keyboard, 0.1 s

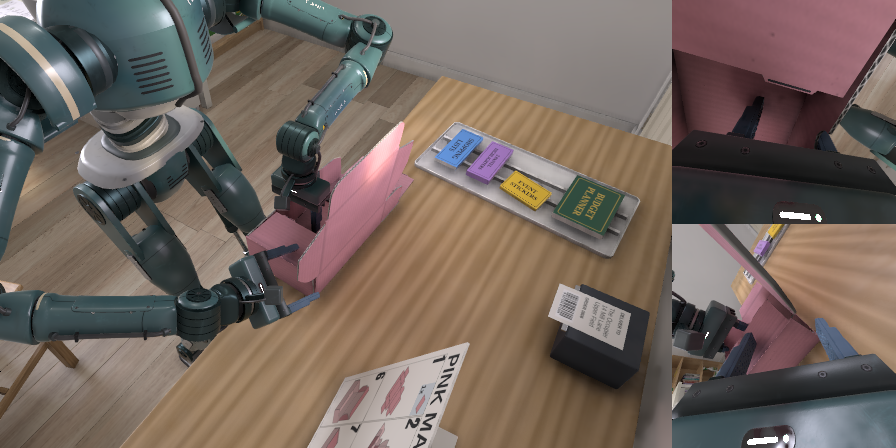R -60 675 483, 66 40 64, 41 53 -75, 82. L -68 730 657, 0 100 0, -84 0 54, 53. Base. Camera 744, 0 75 66, 100 0 0

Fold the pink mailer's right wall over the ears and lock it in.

R> a2 s2 k2 e2 j2 z6
